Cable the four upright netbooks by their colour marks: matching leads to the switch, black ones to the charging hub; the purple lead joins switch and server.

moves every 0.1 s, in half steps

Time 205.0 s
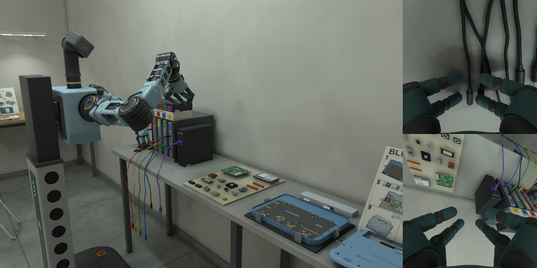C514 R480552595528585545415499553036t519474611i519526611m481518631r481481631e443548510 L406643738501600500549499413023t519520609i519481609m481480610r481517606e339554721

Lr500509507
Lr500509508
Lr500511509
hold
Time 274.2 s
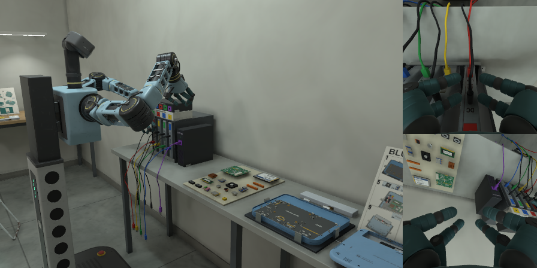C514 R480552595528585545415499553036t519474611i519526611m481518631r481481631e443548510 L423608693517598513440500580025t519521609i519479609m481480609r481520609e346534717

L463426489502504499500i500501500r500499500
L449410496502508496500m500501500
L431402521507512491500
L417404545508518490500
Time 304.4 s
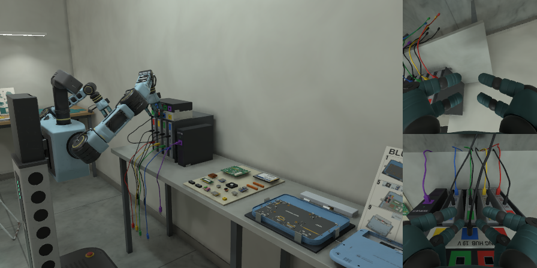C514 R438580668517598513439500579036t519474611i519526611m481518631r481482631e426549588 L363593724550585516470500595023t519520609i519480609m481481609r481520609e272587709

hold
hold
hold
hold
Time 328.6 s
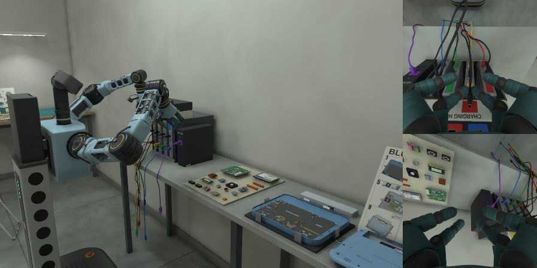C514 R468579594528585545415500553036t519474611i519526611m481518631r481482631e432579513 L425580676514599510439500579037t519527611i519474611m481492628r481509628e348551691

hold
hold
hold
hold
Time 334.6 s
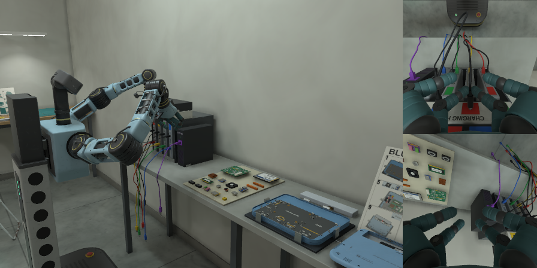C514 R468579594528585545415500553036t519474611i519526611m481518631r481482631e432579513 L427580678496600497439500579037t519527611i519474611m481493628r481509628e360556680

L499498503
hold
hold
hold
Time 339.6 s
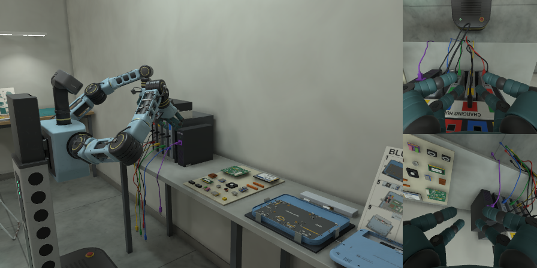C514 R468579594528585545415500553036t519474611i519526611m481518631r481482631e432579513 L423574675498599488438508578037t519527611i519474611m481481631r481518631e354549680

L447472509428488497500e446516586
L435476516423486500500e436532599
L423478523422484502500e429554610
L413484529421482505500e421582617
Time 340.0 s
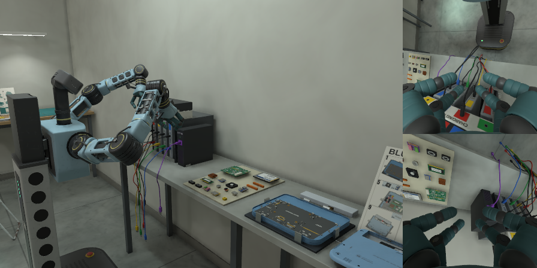C514 R469579594528585545415500553036t519474611i519526611m481518631r481482631e432579513 L416570676501589454433535566037t519527611i519474611m481481631r481518631e343553696

L407492535424482509500e412604611
L401506536423480511500e403624602
L398518536425478515500e395634586
L398536533427476518500e384640567
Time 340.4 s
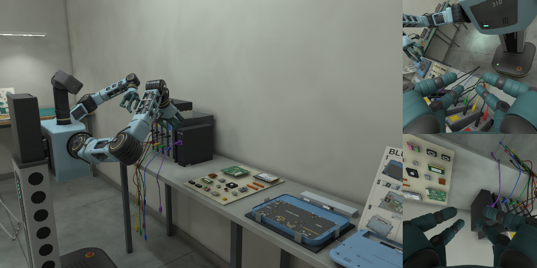C514 R469579594528585545415500553036t519474611i519526611m481518631r481482631e432579513 L399569681506556418424556533037t519527611i519474611m481481631r481518631e327572714

L403552528429474522500e371636545
L413572517433472524500e371640522
L422586507438470525500e370638501
L436598494447468525500e375626482
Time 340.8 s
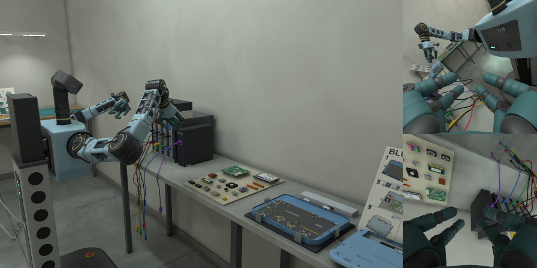C514 R468579594528585545415500553036t519474611i519526611m481518631r481482631e432579513 L384579684516522404415553498037t519527611i519474611m481481631r481518631e306595720

L450604483455468522500e383604468
L460610475460468522500e390586456
L471618466464466522500e392566448
L476624461468464521500e399548444
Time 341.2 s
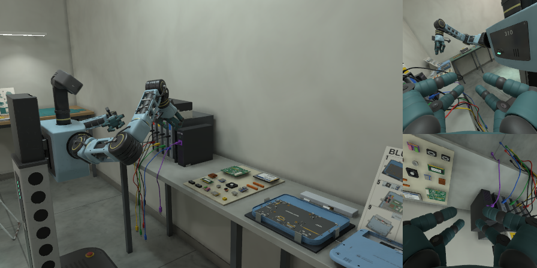C514 R468579594528585545415500553036t519474611i519526611m481518631r481482631e432579513 L377596680534501406413538469037t519527611i519474611m481481631r481518631e286610714

L483632452470462520500e406538440
L487642443472458519500e412558422
L490648436475452520500e419590392
L492652432476448519500e423612355
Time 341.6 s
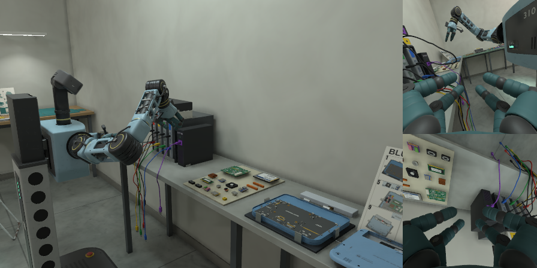C514 R468579594528585545415500553036t519474611i519526611m481518631r481482631e432579513 L376619672556490417420521444037t519527611i519474611m481481631r481518631e271621701

L494650431480442517500e428608322
L497648429480436514500e437580309
L503636431483432510500
L509620434485428507500
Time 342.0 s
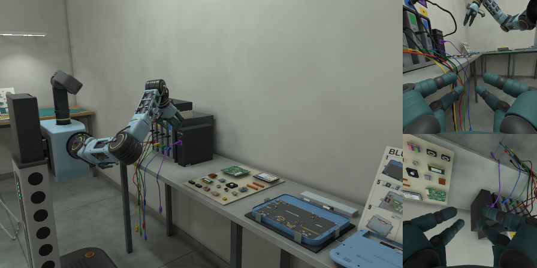C514 R468579594528585545415500553036t519474611i519526611m481518631r481482631e432579513 L377644661582486444445507417037t519527611i519474611m481481631r481518631e260637670

L519596442488428503500
L533568454488430500500
L548540467492444498500
L559520478
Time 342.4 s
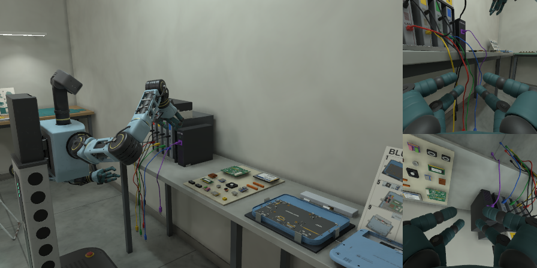C514 R468579594528585545415500553036t519474611i519526611m481518631r481482631e432579513 L382657653597483482482501402037t519527611i519474611m481481631r481518631e261640638

L554506489498486501500
L535500496
R497498502
hold
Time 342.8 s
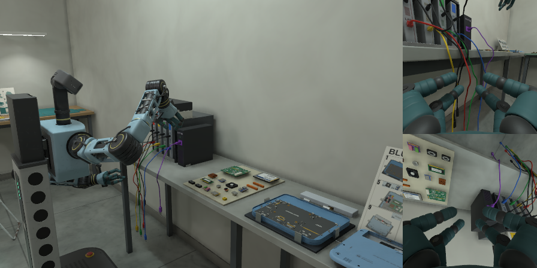C514 R469579594528585545415500553036t519474611i519526611m481518631r481482631e432579513 L389658652598483488488500401037t519527611i519474611m481481631r481518631e266644635

L498500501
hold
hold
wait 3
L501500502
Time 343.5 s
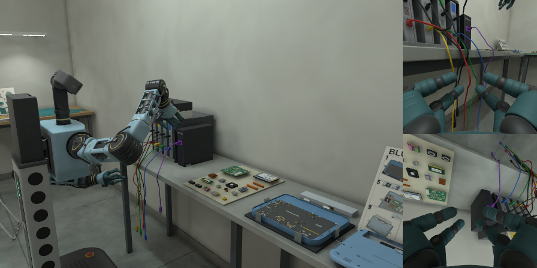C514 R468579594528585545415500553036t519474611i519526611m481518631r481482631e432579513 L389658652598483488488500401037t519527611i519474611m481481631r481518631e266644635

hold
hold
hold
hold
L519498496
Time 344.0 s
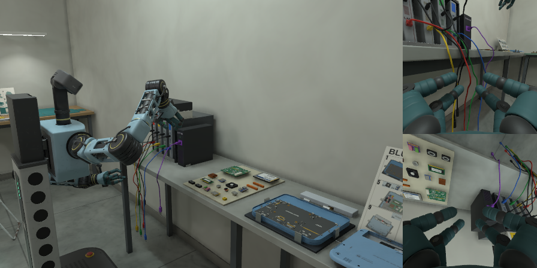C514 R468579594528585545415500553036t519474611i519526611m481518631r481482631e432579513 L390658652598483488488500401037t519527611i519474611m481481631r481518631e267644635

L540498492501500497500
L558498491e541534518
L560500492
L556498492
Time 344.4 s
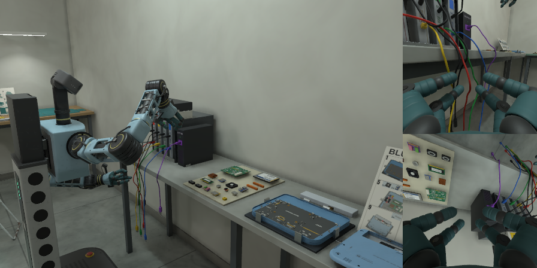C514 R468579594528585545415500553036t519474611i519526611m481518631r481482631e432579513 L399658651598482488488500401037t519527611i519474611m481481631r481518631e273649637

L545500494
L528500497
hold
hold
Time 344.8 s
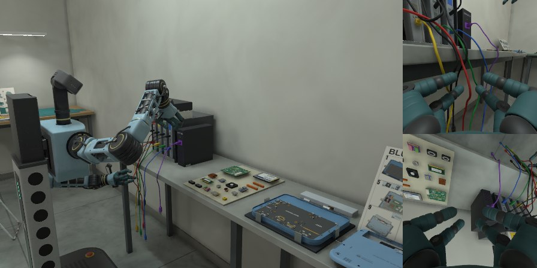C514 R469579594528585545415500553036t519474611i519526611m481518631r481482631e432579513 L404658650598482488488500401037t519527611i519474611m481481631r481518631e277652639

hold
hold
L497498499m500516496r500483496
Lm500520492r500479492
Lm500520492r500480491
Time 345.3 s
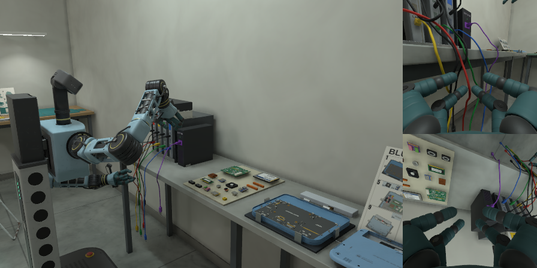C514 R468579594528585545415500553036t519474611i519526611m481518631r481482631e432579513 L404658650598482488488500401037t519527611i519474611m481491629r481508629e277652639

Lm500514493
hold
hold
hold
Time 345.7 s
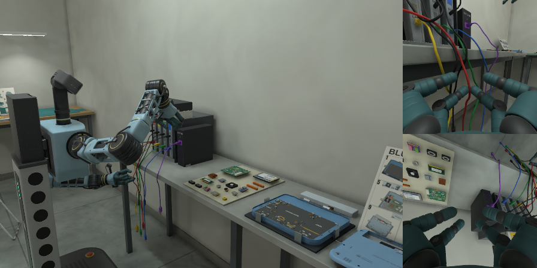C514 R468579594528585545415500553036t519474611i519526611m481518631r481482631e432579513 L404658650598482488488500401037t519527611i519474611m481491628r481508629e277652639

hold
hold
L483486499
L466472494
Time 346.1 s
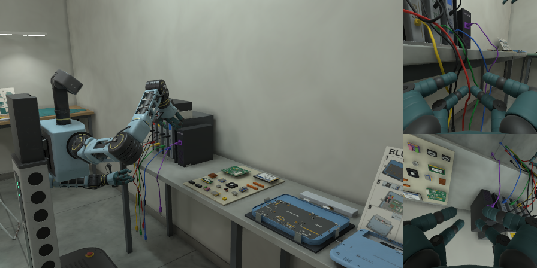C514 R469579594528585545415500553036t519474611i519526611m481518631r481482631e432579513 L403658650598482488488500401037t519527611i519474611m481491628r481508629e277652639

L455462492
L451458492
L450458495
L449462500
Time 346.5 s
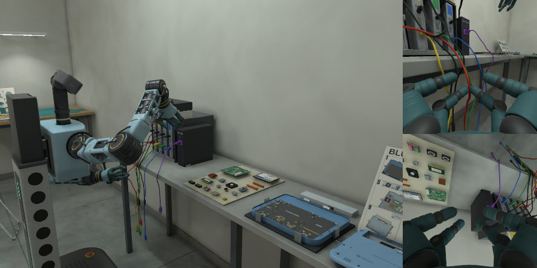C514 R468579594528585545415500553036t519474611i519526611m481518631r481482631e432579513 L397652649598483488488500401037t519527611i519474611m481491628r481508629e269647639

L451470511
L453478526
L456486540
L459494548e475480513
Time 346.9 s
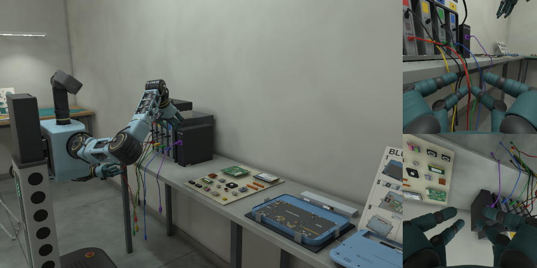C514 R468579594528585545415500553036t519474611i519526611m481518631r481482631e432579513 L388647652598483488487500401037t519527611i519474611m481491628r481508629e262641639

L464500552
L469504553
L479508550
L491512547
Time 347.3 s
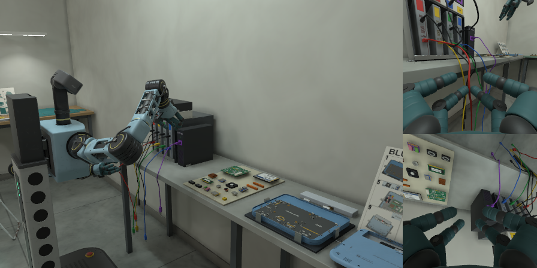C514 R468579594528585545415500553036t519474611i519526611m481518631r481482631e432579513 L382647661598482487487500401037t519527611i519474611m481491628r481508629e259639642

L501518541
L510520536
L513522534
L514520531
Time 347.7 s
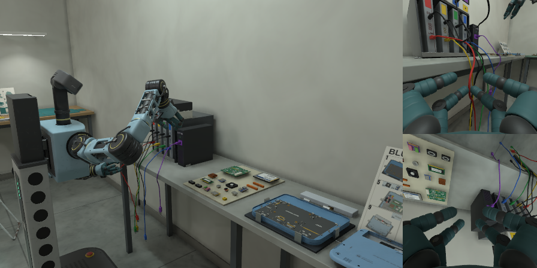C514 R468579594528585545415500553036t519474611i519526611m481518631r481482631e432579513 L384651667598482487487500401037t519527611i519474611m481491628r481508629e262642644

L514520531
L513520530
L511514522
L504508511
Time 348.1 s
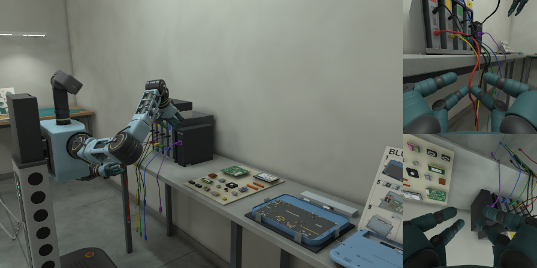C514 R468579594528585545415500553036t519474611i519526611m481518631r481482631e432579513 L386654672598482488487500401037t519527611i519474611m481491628r481508629e265645647

hold
hold
hold
hold
